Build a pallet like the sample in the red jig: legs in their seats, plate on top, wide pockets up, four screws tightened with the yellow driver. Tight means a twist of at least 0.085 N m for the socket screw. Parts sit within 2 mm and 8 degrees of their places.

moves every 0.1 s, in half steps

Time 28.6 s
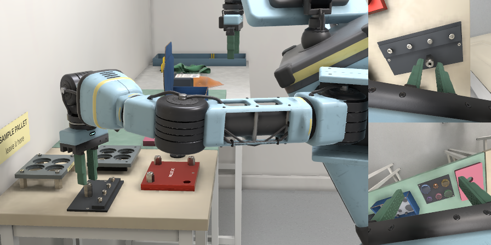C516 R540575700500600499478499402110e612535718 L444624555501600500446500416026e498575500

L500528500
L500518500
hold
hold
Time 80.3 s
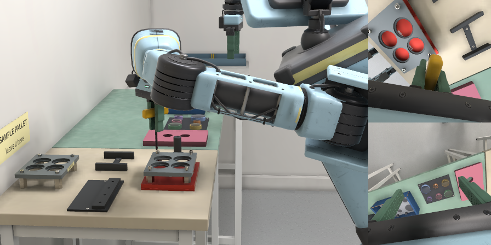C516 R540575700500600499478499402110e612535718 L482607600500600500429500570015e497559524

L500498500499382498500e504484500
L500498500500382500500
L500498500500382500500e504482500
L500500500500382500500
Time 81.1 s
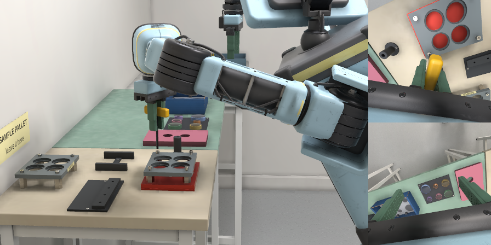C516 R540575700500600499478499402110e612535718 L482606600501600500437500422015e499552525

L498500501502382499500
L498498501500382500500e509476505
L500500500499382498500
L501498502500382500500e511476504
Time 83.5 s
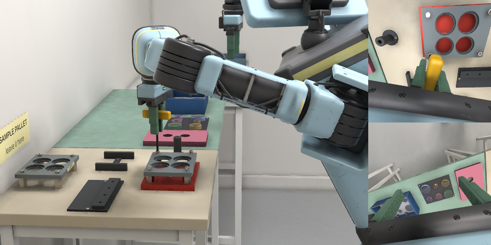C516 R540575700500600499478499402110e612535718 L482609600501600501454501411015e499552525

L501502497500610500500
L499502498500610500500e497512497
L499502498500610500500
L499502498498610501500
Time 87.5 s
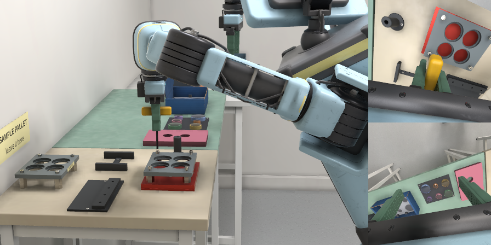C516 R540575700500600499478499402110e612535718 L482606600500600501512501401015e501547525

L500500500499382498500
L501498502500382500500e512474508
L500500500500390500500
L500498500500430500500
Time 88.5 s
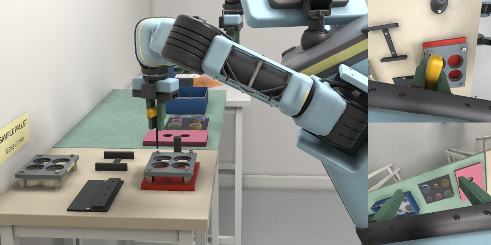C516 R540575700500600499478499402110e612535718 L482606600500600500589500454015e503542526

L499508498
L500512500
L500512500500506500500
L500508500500546500500e497508497
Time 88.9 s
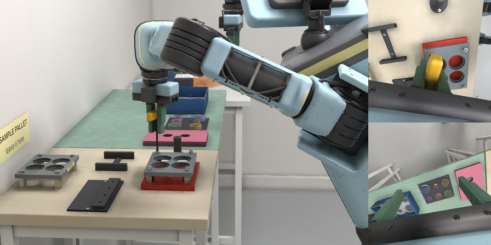C516 R540575700500600499478499402110e612535718 L482609600500600500586500449015e503543526

L500502500500588500500e494514496
L500500500500606500500
L500502500500608500500
L500502500500610500500e491520495
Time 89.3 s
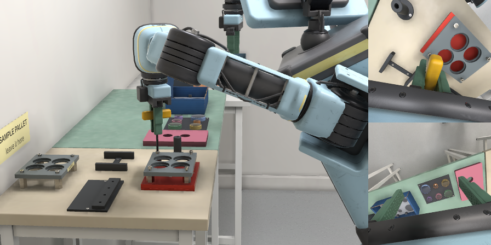C516 R540575700500600499478499402110e612535718 L482609600501600501525501403015e501547525

L500502500500610500500
L501502497498610501500
L501502497498610501500e493520499
L499502498498610501500
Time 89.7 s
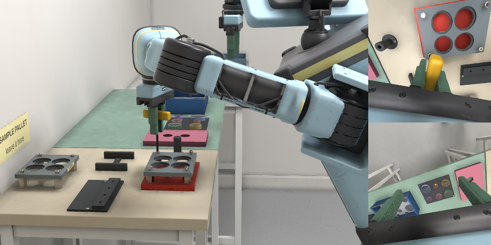C516 R540575700500600499478499402110e612535718 L482609600501600501445501417015e499551524

L499502498500610500500e495516498
L499502498500610500500
L501502497498610501500e496512502
L501502497498610501500
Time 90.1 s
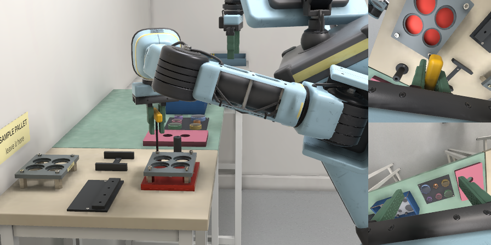C516 R540575700500600499478499402110e612535718 L482609600501600501403501474015e498555524

L499502498498612501500
L499502498498612501500e496514502
L499502498498610501500
L499502498498610501500e498508501
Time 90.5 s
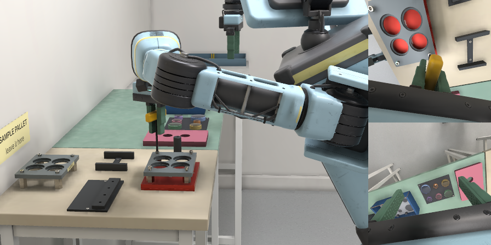C516 R540575700500600499478499402110e612535718 L482609600501600500422501562015e497559524

L499502498500610500500
L499502498500610500500
L499502498501610502500e496514502
L500502500499610503500
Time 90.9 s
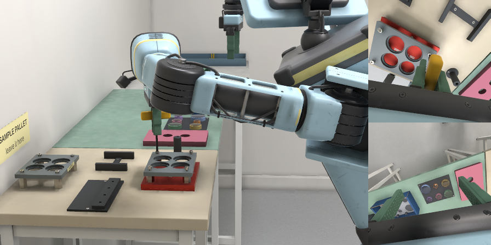C516 R540575700500600499478499402110e612535718 L482609600501600501493499600015e496561524

L498502501499610503500e498510501
L498502501500610500500
L500502500500610500500e498508501
L500502500500610500500
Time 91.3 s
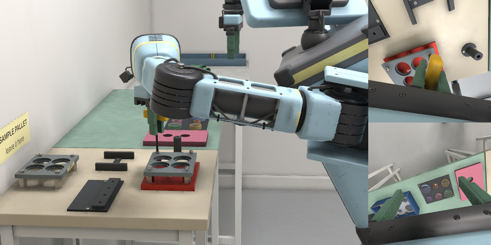C516 R540575700500600499478499402110e612535718 L482609600501600501569499573015e496564525

L499500498500602500500
L500494500500560500500
L500488500500506500500e501488502
L500488500500446500500e503482501
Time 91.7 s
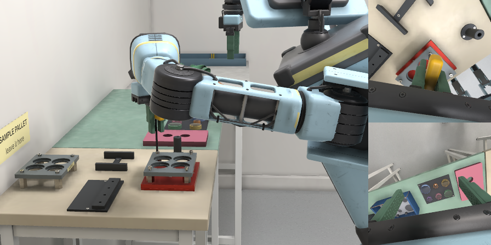C516 R540575700500600499478499402110e612535718 L482607600501600501586499551015e496564525

L500494500500404500500e504484498
L500498500500386500500
L500498500500382500500
L500500500500382500500e503486501
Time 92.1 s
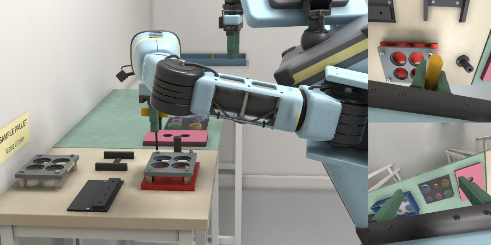C516 R540575700500600499478499402110e612535718 L482607600500600501519499598015e496562524

L500500500499382498500
L502498499499382498500e504486498
L500498500500382500500
L500498500500382500500e504480500
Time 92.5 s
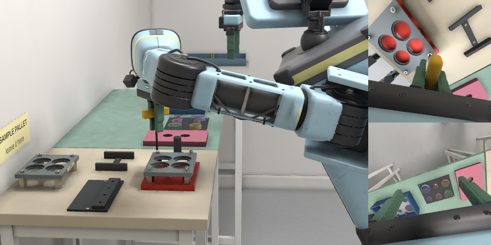C516 R540575700500600499478499402110e612535718 L482607600501600501436500577015e497559524

L500498500499382498500
L501500502499382498500
L500502500500382500500e503486503
L500498500500382500500
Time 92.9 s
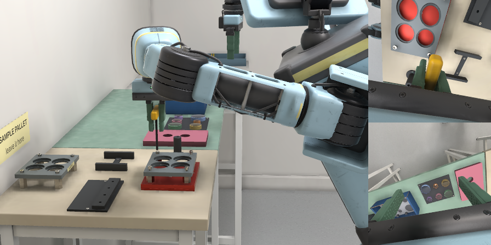C516 R540575700500600499478499402110e612535718 L482607600500600500400500498015e498556524

L500498500500382500500e507478501
L500498500499382498500
L501498502500382500500e508478499
L501498502500380500500
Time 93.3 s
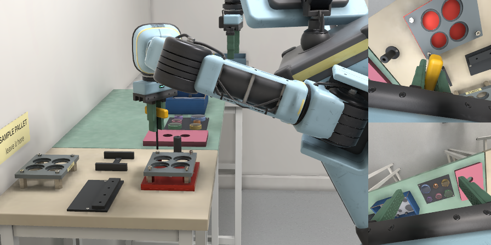C516 R540575700500600499478499402110e612535718 L482607600501600500438500421015e499551525

L500498500500380500500e508478503
L498500501500382500500
L500498500502382499500e510474502
L500498500502382499500
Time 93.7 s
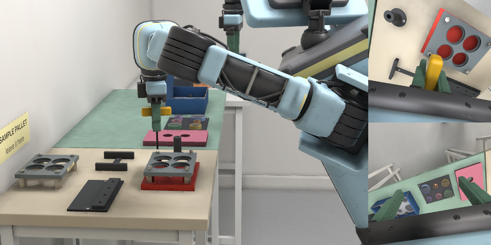C516 R540575700500600499478499402110e612535718 L482606600501600501523500403015e501546525

L500498500500382500500e511474506
L500500500500382500500
L500498500500390500500e513474505
L500500500502432499500
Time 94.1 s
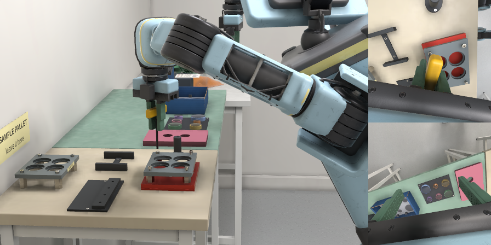C516 R540575700500600499478499402110e612535718 L482606600501600500587500450015e503541526

L500498500500476500500
L500500500
L498500501500500500500
hold
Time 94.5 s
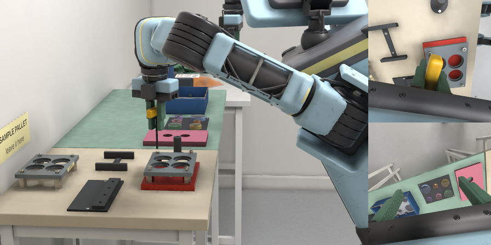C516 R540575700500600499478499402110e612535718 L482606600501600500589500454015e504540527

L501504502
L503508501
L502512499
L500512500500508500500
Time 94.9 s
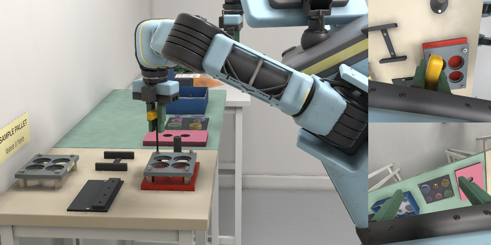C516 R540575700500600499478499402110e612535718 L482608600501600500589500454015e504541527

L500508500500546500500
L500502500500588500500e491518495
L500500500500608500500
L500500500500612500500
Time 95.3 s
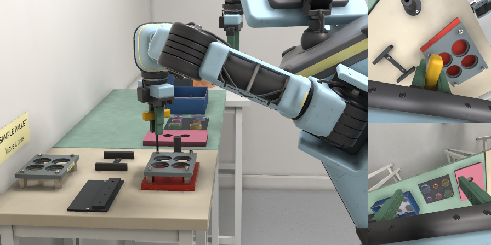C516 R540575700500600499478499402110e612535718 L482609600501600500542500409015e502545526

L500502500500612500500e491522495
L500502500500612500500
L502502499500610500500
L502502499500610500500e493518499
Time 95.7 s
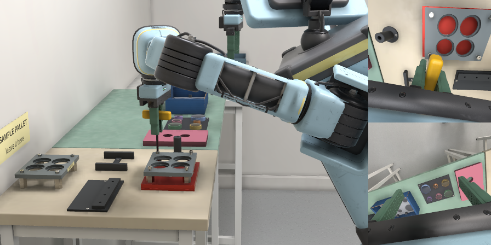C516 R540575700500600499478499402110e612535718 L482609600501600501461501408015e500550525

L501502497498612501500
L501502497498614501500e495514502
L499502498500612500500
L499502498500610500500
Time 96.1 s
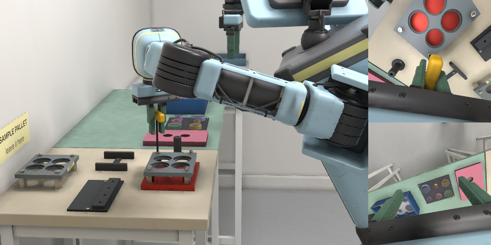C516 R540575700500600499478499402110e612535718 L483609600501600501405501468015e498554524

L499502498498610501500e496516500
L499502498498612501500
L499502498498612501500e496514502
L499502498498612501500
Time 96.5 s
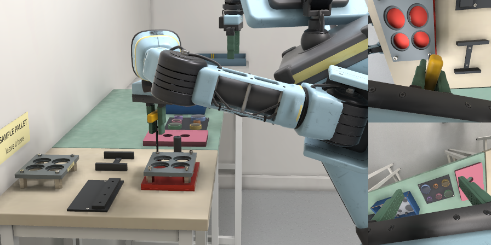C516 R540575700500600499478499402110e612535718 L483609600501600501413501549015e497557524

L499502498500612500500e496514502
L499502498500612500500
L499502498501612502500e497510499
L499502498499612503500
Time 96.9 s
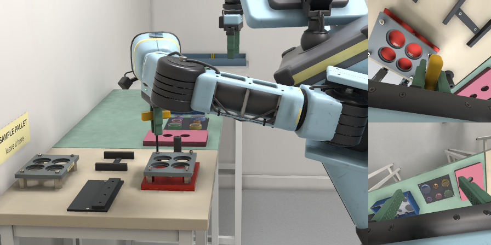C516 R540575700500600499478499402110e612535718 L483609600501600501479499598015e496560524

L499502498499612503500
L499502498498612501500e498508505
L497502499498612501500
L497502499500610500500
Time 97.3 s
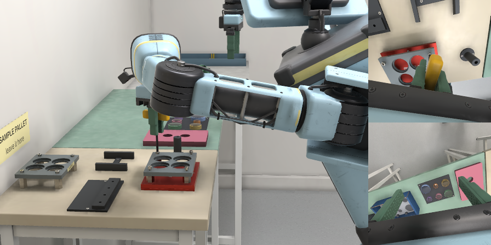C516 R540575700500600499478499402110e612535718 L483609600501600501550499587015e496563525

L499502498500600500500e498508501
L499502498501586502500
L499502498499564503500
L499502498498544501500
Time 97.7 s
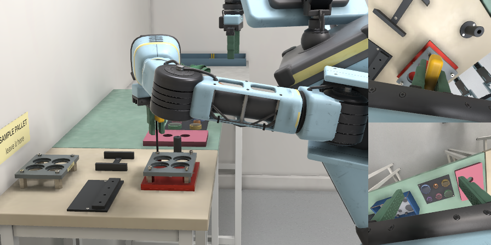C516 R540575700500600499478499402110e612535718 L482609600501600501592499540015e496565524

L499502498498524501500
hold
hold
L499500498499490498500
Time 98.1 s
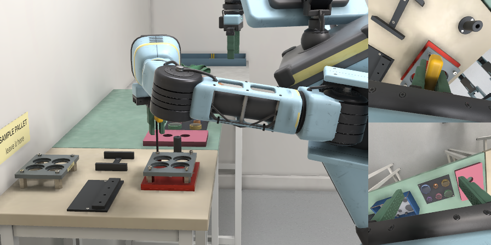C516 R540575700500600499478499402110e612535718 L482609600500600501595499531015e496565525

L499498498499480498500
L499490498498482501500
L500480500498484501500
L499476498498452501500e505478502
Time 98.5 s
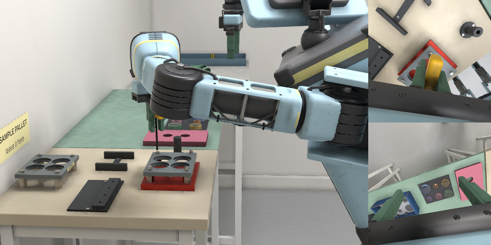C516 R540575700500600499478499402110e612535718 L482606600501600500589499546015e496564525

L502478499500412500500e505474498
L504480494500392500500e506474493
L508482488500388500500e505478487
L511482482500386500500e506476480
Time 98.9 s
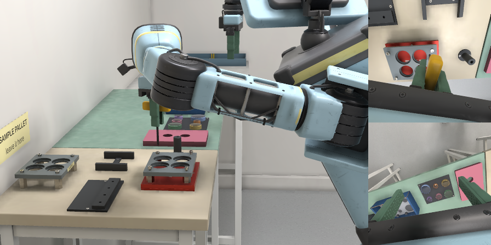C516 R540575700500600499478499402110e612535718 L483602598500600500529500596015e497559523

L515488476500388500500e505480473
L515496471499388498500e507484466
L517498470499388498500e507486466
L518500468500388500500e508486464
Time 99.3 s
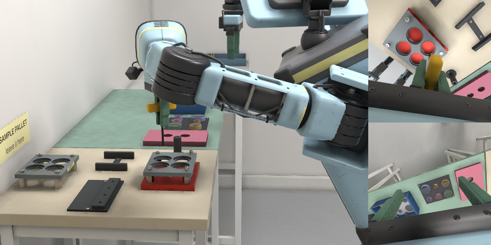C516 R540575700500600499478499402110e612535718 L487601592501600500448500585015e498555517

L520500467500388500500e510482460
L521500464499386498500e513478461
L521500464499386498500e514478463
L519498465500388500500e516478462
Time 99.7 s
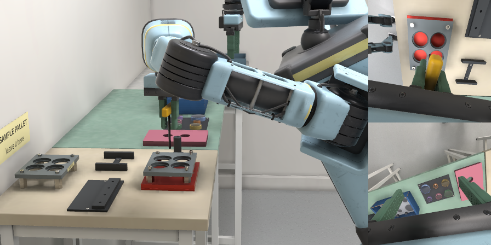C516 R540575700500600499478499402110e612535718 L492601584500600500401500517015e501551508

L520498467500388500500e517478464
L520500467499388498500e517480466
L518500468499386498500e519478465
L518500468499386498500e520478467
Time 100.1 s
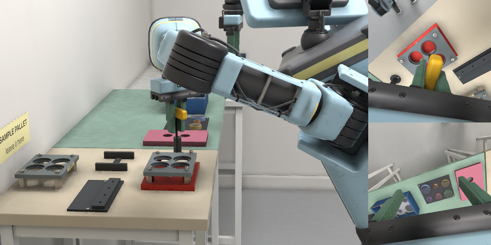C516 R540575700500600499478499402110e612535718 L496601577501600500422501437015e505546501

L519498469500388500500e521478469
L517500470500388500500e522478470
L514500472500388500500e523478472
L513504475500388500500e522478477
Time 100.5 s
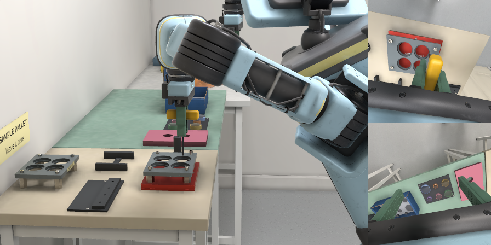C516 R540575700500600499478499402110e612535718 L499602570501600500495500400015e510541495

L511508480502388499500e520480482
L507512486502388499500e517480490
L505514491499394498500e513482499
L503510497500434500500e507488501
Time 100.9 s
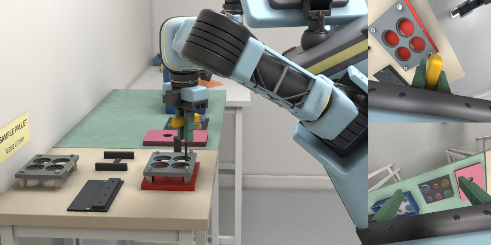C516 R540575700500600499478499402110e612535718 L501604568501600500567499426015e513537492

L500502500500478500500
L500500500500496500500
hold
hold
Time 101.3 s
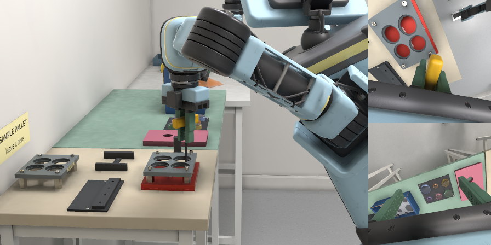C516 R540575700500600499478499402110e612535718 L501604568501600500571500429015e514536492

L500504500500518500500e489522494
L501510497500536500500e477548488
L500512496500542500500e477550488
L498512496500540500500e486532493
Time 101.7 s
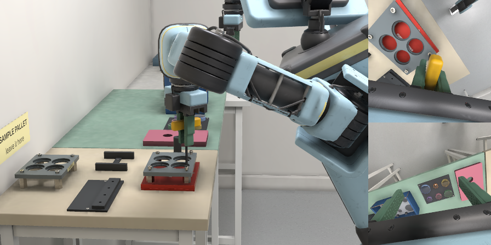C516 R540575700500600499478499402110e612535718 L501606567501600501551500414015e510543491

L500512500500526500500e493516499
L503512501500516500500
L500508500500550500500
L500502500500592500500
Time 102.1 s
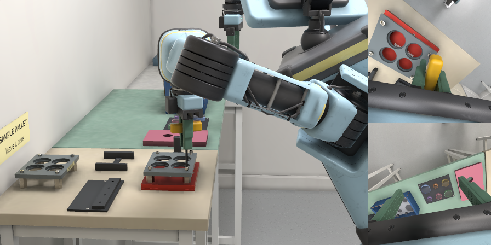C516 R540575700500600499478499402110e612535718 L501608567501600500520500402015e509547490

L500502500500612500500e492520497
L502502499500618500500
L502502499498618501500e492518501
L500502500498618501500
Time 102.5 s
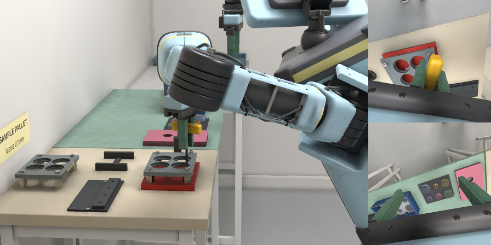C516 R540575700500600499478499402110e612535718 L501608567501600501447501415015e507551490

L499502498500618500500e494518501
L499502498500618500500
L501502497500618500500
L502502499498616501500e495514502
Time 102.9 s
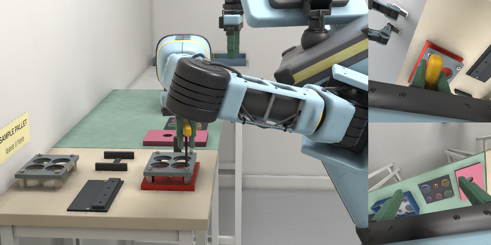C516 R540575700500600499478499402110e612535718 L501608567501600501400501499015e505556490

L500502500498612501500e498502501
L499502498498610501500
L499502498500612500500e496512502
L499502498500614500500
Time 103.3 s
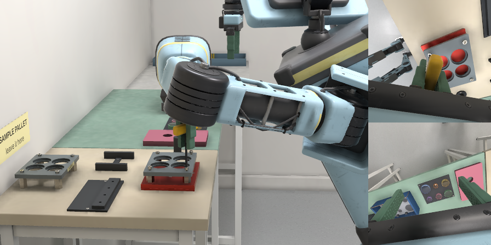C516 R540575700500600499478499402110e612535718 L501608567501600501432500574015e505558490

L499502498500616500500e496512502
L499504498500618500500
L500504500501618502500
L500504500499618503500e495518502
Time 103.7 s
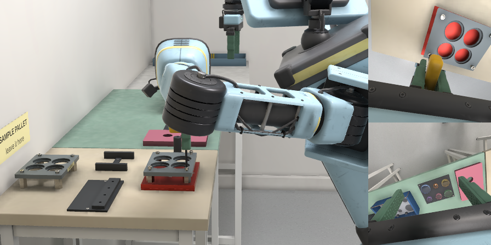C516 R540575700500600499478499402110e612535718 L501608567501600501514499599015e504562490

L500502500498618501500
L500502500498618501500e495512504
L497504499500618500500
L499502498500614500500
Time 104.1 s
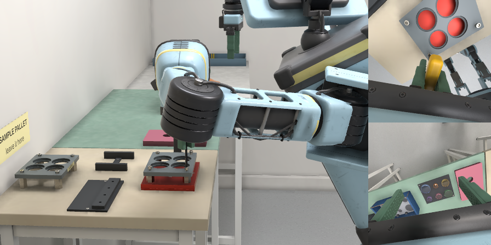C516 R540575700500600499478499402110e612535718 L501608567501600500585499552015e503565491

L500498500500572500500e499506503
L500490500500518500500
L500488500500458500500
L500492500500410500500e504480500
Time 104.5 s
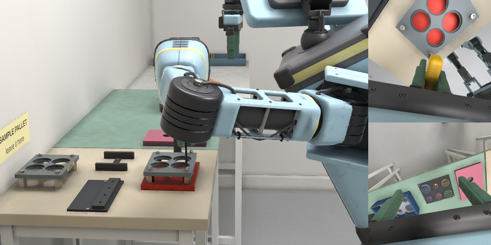C516 R540575700500600499478499402110e612535718 L501607567501600500589499546015e503565491

L500498500500388500500e505480498
L500498500500384500500
L500498500500382500500e504486498
L500498500500382500500
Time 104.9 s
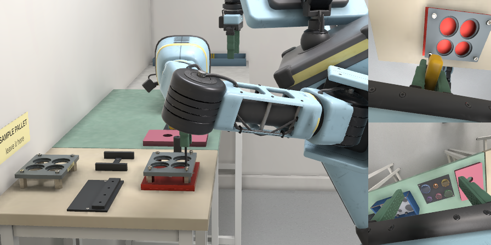C516 R540574700500600499478499402110e612535718 L501606567500600500512500599015e504561490

L500500500499382498500e505480498
L502500499499382498500
L500498500500382500500e508476499
L501500502500382500500
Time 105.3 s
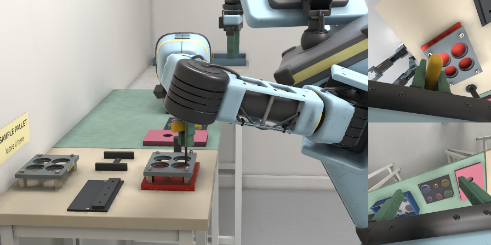C516 R540575700500600499478499402110e612535718 L501607567501600500431501572015e505557490

L500498500500384500500
L500498500500390500500
L500500500500390500500
L501500502500386500500
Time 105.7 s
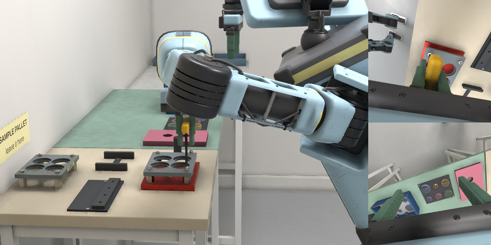C516 R540575700500600499478499402110e612535718 L501606567501600500400501496015e506554490

L501498502500382500500e505482502
L500498500502382499500
L500498500502382499500e510478498
L500500500499382498500
